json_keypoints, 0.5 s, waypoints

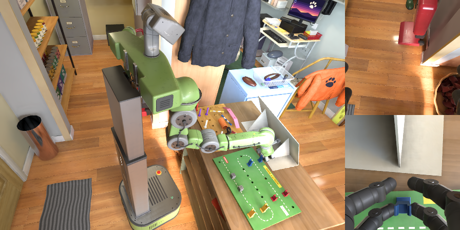R 613 -381 79, 42 -4 -91, -15 -99 -2, 12, tips 18 -14 146, 18 14 147, -18 16 147, -18 -16 147. L 138 679 314, 8 49 -87, 99 -17 0, 126, tips 18 74 147, 18 -74 147, -18 -74 147, -18 74 147. Base. Camera -280 -704 1093, 38 61 -70, 88 -47 6
{"right": {"points": [562.5, -375.7, 187.9, 615.3, -365.0, 79.5, 610.6, -397.0, 78.9], "thumb": [18.4, -14.3, 146.3], "index": [18.4, 14.1, 146.8], "middle": [-18.4, 15.6, 146.9], "ring": [-18.4, -15.6, 146.9]}, "left": {"points": [128.1, 620.1, 417.8, 210.2, 666.2, 313.5, 66.3, 691.4, 313.7], "thumb": [18.4, 74.0, 146.6], "index": [18.4, -74.1, 146.5], "middle": [-18.4, -74.1, 146.5], "ring": [-18.4, 74.1, 146.5]}, "base": [0.0, 0.0, 0.000]}

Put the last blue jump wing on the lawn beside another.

{"right": {"points": [562.3, -375.5, 185.1, 615.9, -357.7, 76.8, 609.2, -403.5, 75.8], "thumb": [18.4, -21.3, 146.3], "index": [18.4, 21.1, 146.8], "middle": [-18.4, 5.0, 139.5], "ring": [-18.4, -4.7, 139.5]}, "left": {"points": [128.8, 619.7, 418.2, 210.8, 665.8, 313.9, 66.9, 690.9, 314.1]}}
